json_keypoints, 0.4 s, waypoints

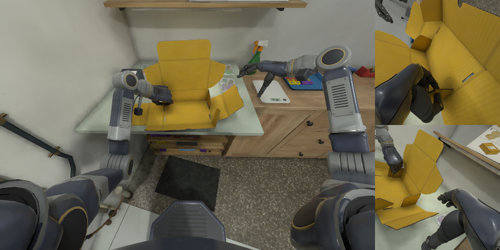R 579 -252 163, 15 34 -93, 67 66 34, 96, tips 15 -12 123, 21 105 124, 4 106 125, -12 102 123, -28 101 104. L 586 124 34, 41 6 -91, -15 99 0, 0, tips 15 -35 106, 20 -49 107, 7 -46 59, -10 -43 56, -22 -41 51. Base. Camera 101 -1 507, 60 1 -80, 2 -100 0
{"right": {"points": [560.8, -292.5, 274.3, 539.8, -290.3, 142.7, 617.6, -214.1, 182.7], "thumb": [15.2, -11.8, 123.2], "index": [21.0, 105.4, 124.3], "middle": [3.9, 105.5, 125.5], "ring": [-12.4, 101.8, 122.6], "little": [-28.0, 101.4, 104.0]}, "left": {"points": [536.4, 116.6, 143.5, 584.3, 134.2, 34.5, 587.3, 114.5, 34.4], "thumb": [15.4, -34.9, 106.0], "index": [19.6, -48.8, 106.7], "middle": [6.6, -45.7, 59.4], "ring": [-10.4, -42.5, 55.8], "little": [-21.9, -41.5, 50.7]}, "base": [0.0, 0.0, 0.000]}

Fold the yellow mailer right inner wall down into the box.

{"right": {"points": [526.6, -317.0, 240.1, 494.1, -291.9, 114.6, 583.5, -238.3, 150.6], "thumb": [14.9, -6.2, 124.3], "index": [21.0, 101.7, 125.5], "middle": [3.9, 105.0, 125.4], "ring": [-12.4, 102.8, 121.6], "little": [-28.0, 102.4, 104.0]}, "left": {"points": [540.6, 118.8, 120.8, 585.3, 135.5, 10.3, 588.3, 115.8, 10.3], "thumb": [20.4, -56.1, 93.9], "index": [23.7, -32.5, 94.3], "middle": [6.8, -45.4, 62.5], "ring": [-10.7, -42.8, 55.6], "little": [-21.5, -41.5, 50.6]}}
